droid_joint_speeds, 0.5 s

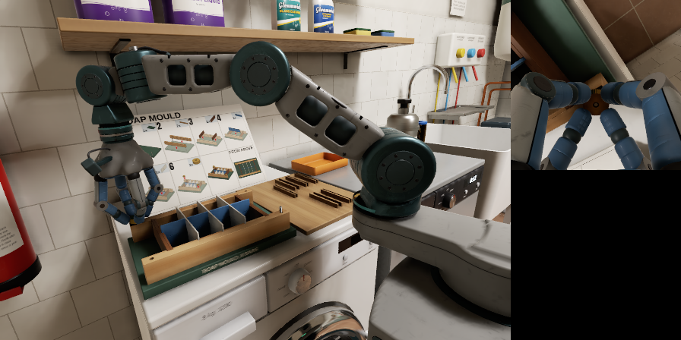R joints -5 -40 45 51 2 83 38, 582 366 83, 0 0 -100, 100 9 0, 22, tips 0 -20 156, 20 0 156, 0 20 156, -20 0 156. Torso joints 521. Base. Camera 7 466 327, 76 -57 -30, -61 -79 -7

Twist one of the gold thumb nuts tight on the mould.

[-0.13, 0.16, -0.07, 0.13, 0.02, -0.05, 2.13, 0.96, 0.000, 0.000, 0.000, 0.000, 0.000, 0.000, 0.000, 0.000, 0.000, 0.002, 0.000, -0.001, 0.000, 0.000, 0.000, 0.000]
